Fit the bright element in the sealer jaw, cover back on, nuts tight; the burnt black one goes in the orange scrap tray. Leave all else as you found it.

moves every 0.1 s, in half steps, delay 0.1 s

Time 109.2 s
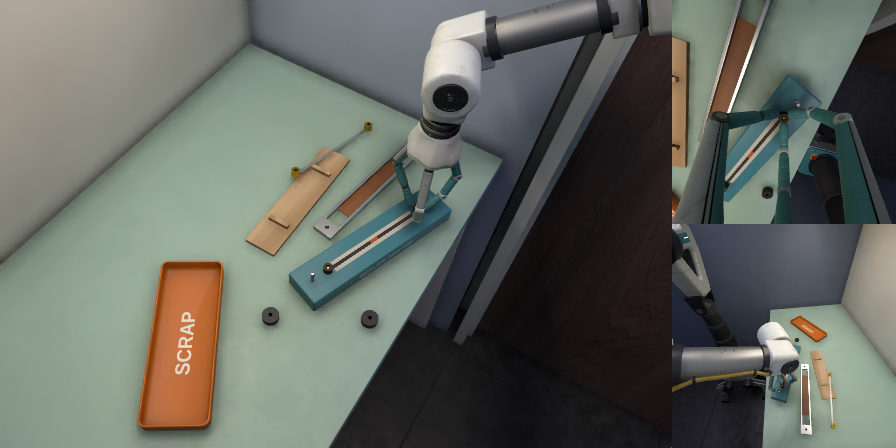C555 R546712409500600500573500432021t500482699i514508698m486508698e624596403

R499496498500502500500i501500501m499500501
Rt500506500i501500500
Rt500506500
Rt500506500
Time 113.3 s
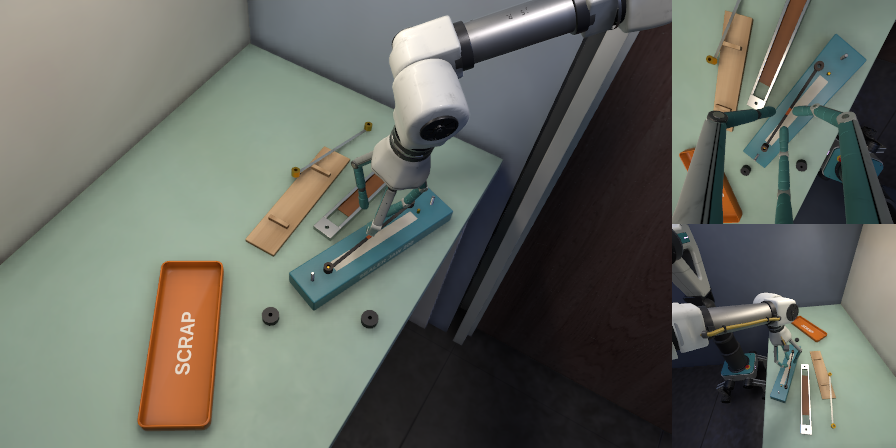C555 R523700394487598515569519430030t500479699i519511699m482511699e612595406

R417510422475518481500
R438508441478514484500e406516491
R462504462485508488500
R480500479492504494500
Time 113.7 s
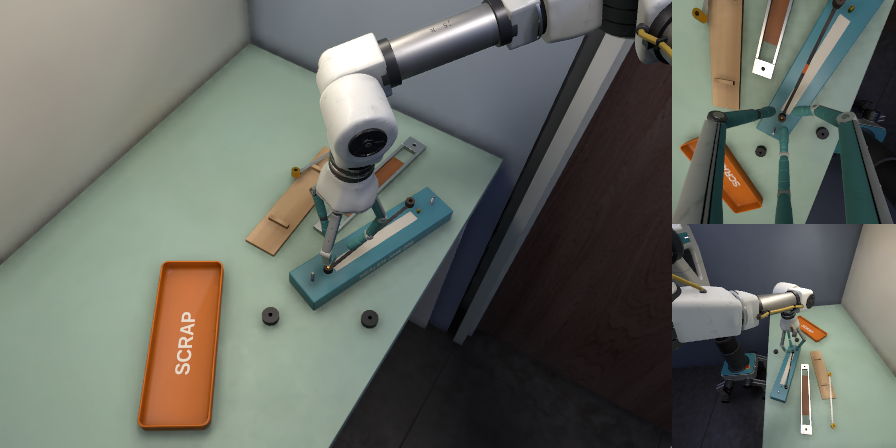C555 R509702380497600504562504421030t500479699i519511699m482511699e591599405

hold
hold
hold
hold
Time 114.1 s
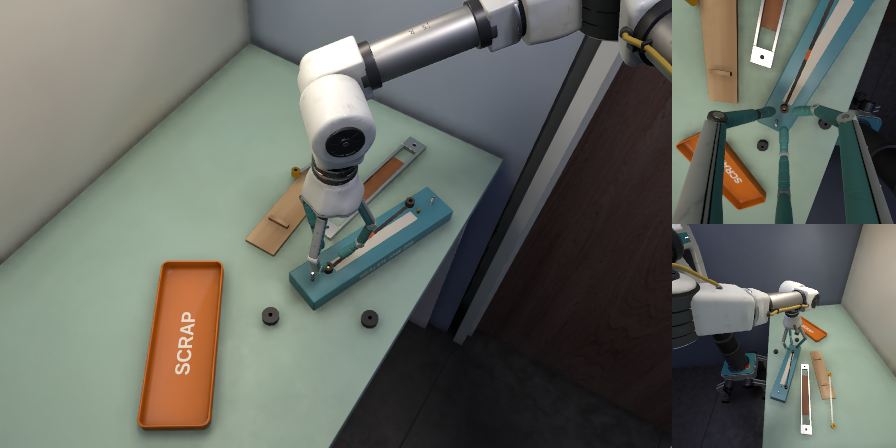C555 R507702378500600500560500420030t500479699i519511699m482511699e586599405

R501520497
R504540499500502500500
R504554499
R501554497
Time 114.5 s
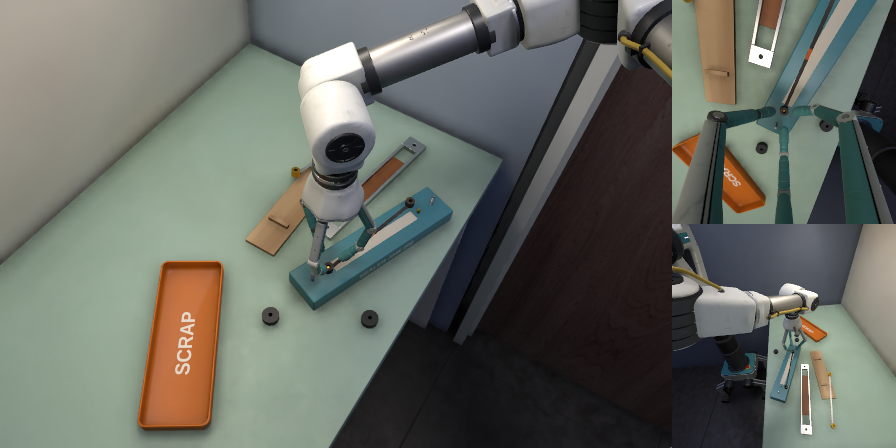C555 R507706378500600500560500420030t500479699i519511699m482511699e586600405

R501538497
hold
R501506497
hold
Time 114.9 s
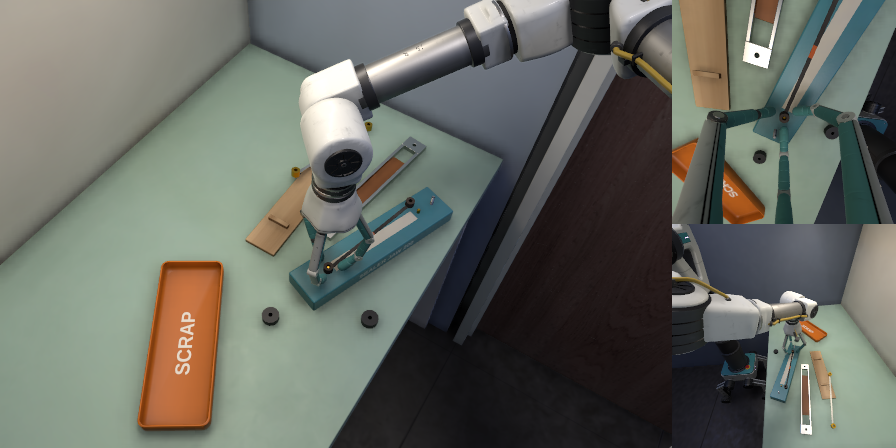C555 R507712378500600500560500420030t500479699i519511699m482511699e585604404

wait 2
Rt500502500i498499500m502499500
Rt500505500i496498500m504498500
Ri496498500
Rt500505500i496497500m503498500
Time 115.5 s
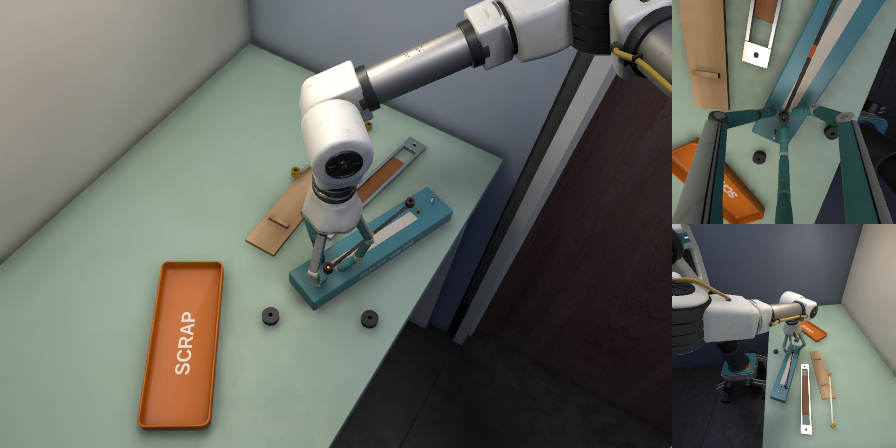C555 R507712378500600500560500420026t500481699i517510699m483510699e585604404

Rt500505500i496497500m503498500
Rt500505500i496497500m503498500
Rt500501500i496498500m503498500
Rt500499500i499500500m503498500
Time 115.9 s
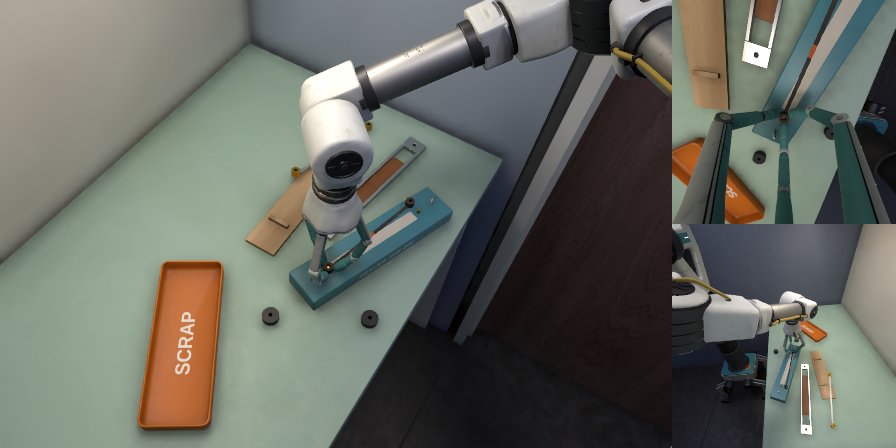C555 R507712378500600500560500420015t500487700i512507699m487507699e585604404

Rm503498501
Rm504498501
Rt500506498i493496498m505497498
R501496497t500512496i485491494m513493494
R501490497t500517493i478487490m520489489
R501480497t500513495i483490492m516491492
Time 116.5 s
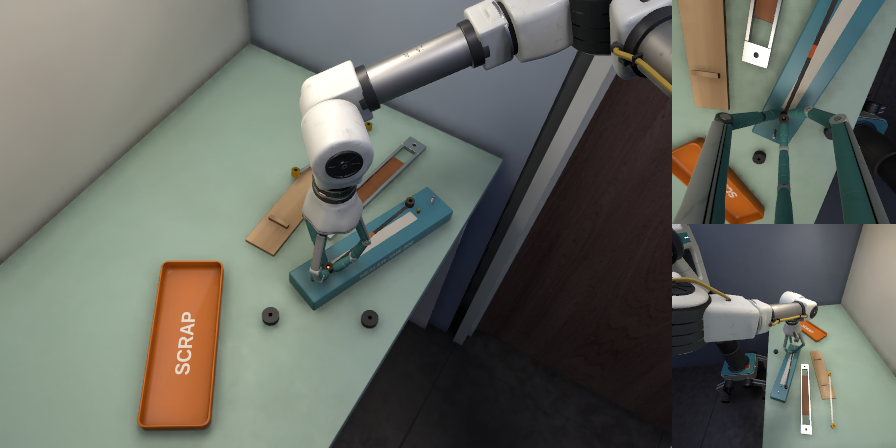C555 R507712378500600500560500420011t500488699i510506699m490505700e585604404

R501472497t500513496i482491493m518490492
R499468498t500514495i480490491m520488490
R499474498t500516494i477488490m523487489
R499482496t500517494i476488489
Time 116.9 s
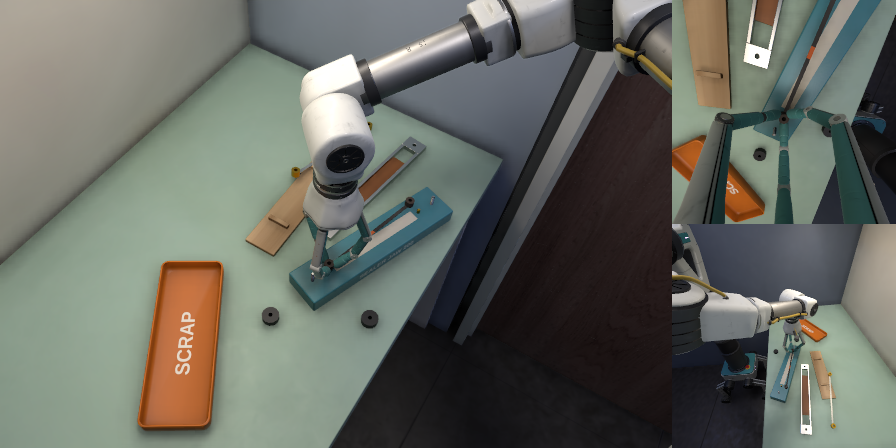C555 R507709378500600500560500420010t500488698i510505699m490505699e586603404

Rt500511496i483492493m516491493
Rm516490493
Ri482493493
hold
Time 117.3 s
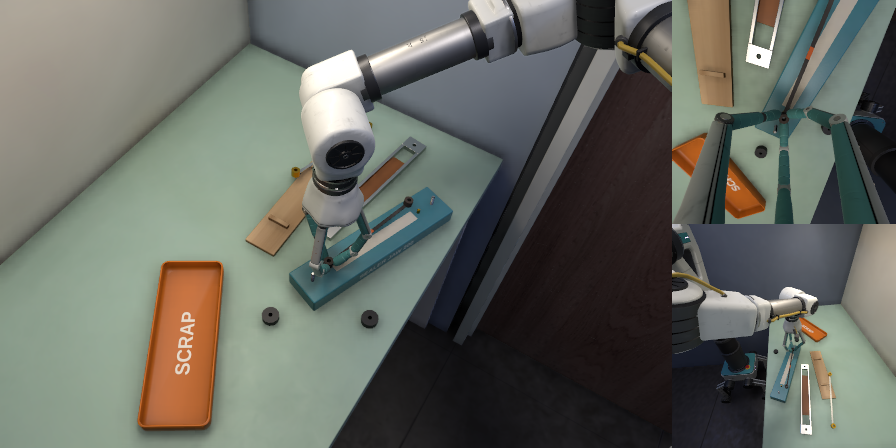C555 R507708378500600500560500420010t500488698i510505699m490506699e586602404

R501494497t500510497i483493493m514492494
R501472497t500509497i485493494m513493495
R498446494501498502500t500508498i487494495m512493496
R482426477504490505500t500507498m511494496
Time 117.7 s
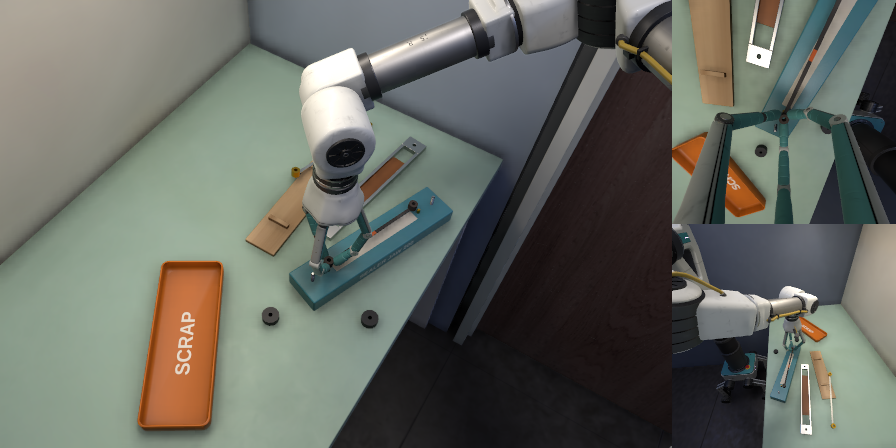C555 R507706378500600500560500420011t500489698i509506699m489506699e586602404

R462424456506482513500i488495495m512494495
R433440427511468520500e458480495
R413464405515458525500t500507498i489495496e433486489
R395482390517452524500m512495496
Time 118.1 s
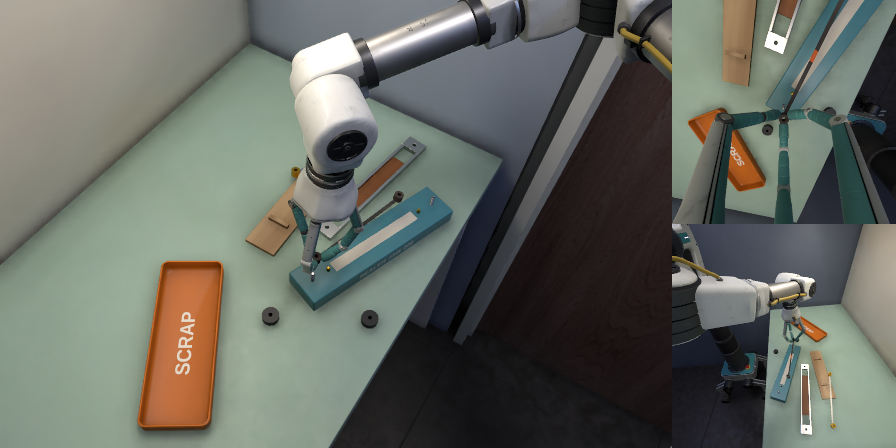C555 R500696371493600503568507427011t500488699i509507699m489506699e585598405

R389494383517450520500
R385500383514448510500t500506498m511495496
R385504383511448501500
R383508383505448490500
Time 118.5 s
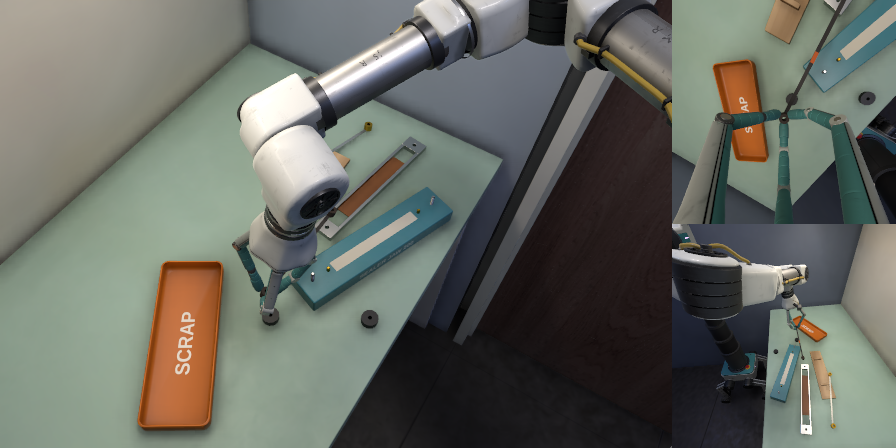C555 R482695354482598507584519449011t500488699i510507699m490506699e567598400

R381510386500450481500e351518409
R386512393496452476500e361518401
R395512402494456475500
R416512419493464479500
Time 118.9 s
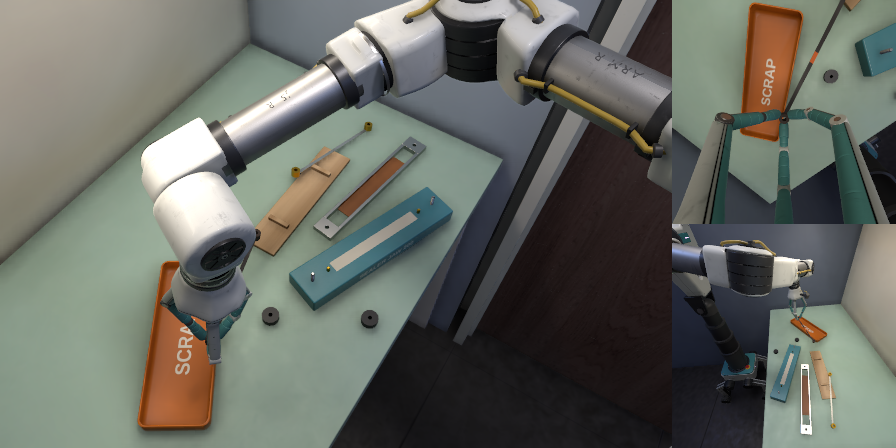C555 R465697337491600504596510473011t500488699i510507699m490506699e543601386

R437508439494472483500
R462504462
hold
hold
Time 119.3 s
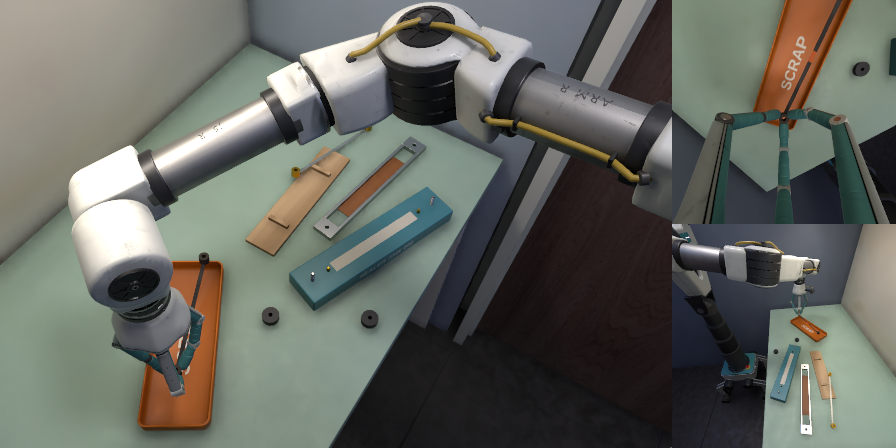C555 R455699327500600500599500488011t500488699i510507699m490506699e530604373

hold
hold
Rt499506498i489494495m512496496
R501502497500498500500
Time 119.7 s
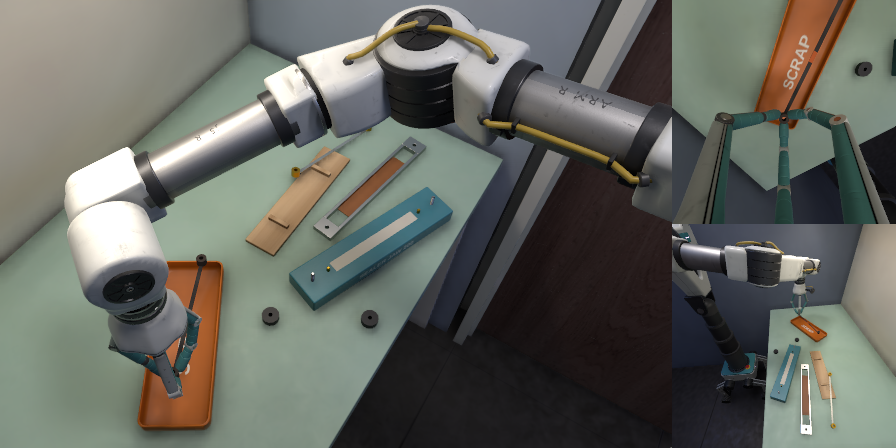C555 R455699327500600500599500488011t500488699i510507699m490506699e529604372

R501518497500494500500
R501540497500490500500
R501564496500488500500
R499578496500488500500
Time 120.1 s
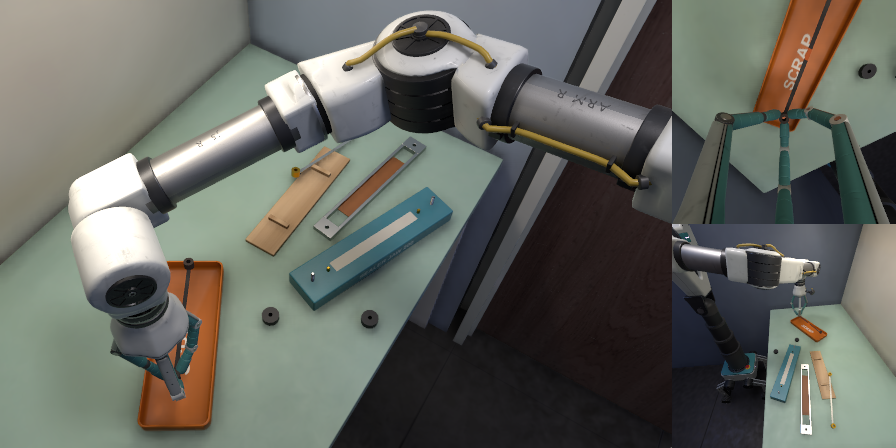C555 R455702327500600500600500491011t500488699i510506699m490507699e529605372

R499578496
R499570498t499506498i488495495m510494497
R501554497
R501542497
